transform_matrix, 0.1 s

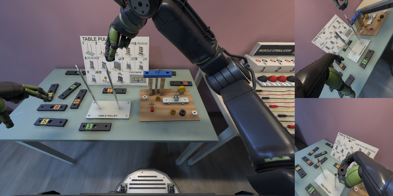R 469 134 329, -12 46 -88, 97 25 1, 25, tips 14 25 124, 23 65 125, 6 65 125, -10 43 56, -22 42 51. L 312 397 213, 0 0 -100, -90 43 0, 96, tips 15 12 123, 24 -105 124, 6 -106 125, -10 -40 66, -21 -39 60. Base. Head 0 49. Camera 99 3 518, 66 0 -75, 0 -100 0
right matrix: -0.227 0.967 -0.116 0.469 0.851 0.255 0.460 0.134 0.474 0.006 -0.880 0.329; gripper: 0.025; thumb: 0.014 0.025 0.124; index: 0.023 0.065 0.125; middle: 0.006 0.065 0.125; ring: -0.010 0.043 0.056; little: -0.022 0.042 0.051
left matrix: -0.435 -0.901 -0.001 0.312 -0.901 0.435 -0.004 0.397 0.004 0.000 -1.000 0.213; gripper: 0.096; thumb: 0.015 0.012 0.123; index: 0.024 -0.105 0.124; middle: 0.006 -0.106 0.125; ring: -0.010 -0.040 0.066; little: -0.021 -0.039 0.060
base: 0.000 0.000 0.000
head: 0.001 0.848

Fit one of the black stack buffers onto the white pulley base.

right matrix: -0.229 0.967 -0.112 0.467 0.849 0.254 0.464 0.141 0.477 0.011 -0.879 0.326; gripper: 0.010; thumb: 0.015 0.036 0.121; index: 0.023 0.059 0.124; middle: 0.006 0.060 0.123; ring: -0.010 0.044 0.055; little: -0.021 0.042 0.051
left matrix: -0.434 -0.901 -0.001 0.312 -0.901 0.434 -0.005 0.397 0.005 -0.001 -1.000 0.212; index: 0.023 -0.106 0.124; ring: -0.010 -0.040 0.067; little: -0.021 -0.038 0.061
